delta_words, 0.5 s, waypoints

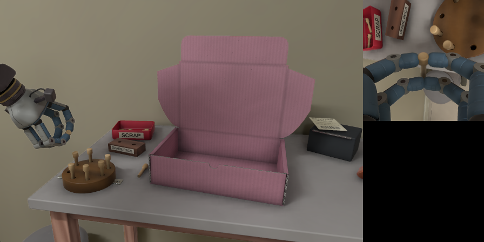R -289 262 656, 46 79 41, -6 49 -87, 8, tips 19 -12 130, 18 12 130, -18 6 130, -18 -6 130. Camera 1130, 0 31 95, 100 -1 0

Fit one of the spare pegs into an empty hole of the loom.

R right 8 near 41 tipnear 16 cw 2 tipright 21 close 8t500506497i500490495m500491495r500509495
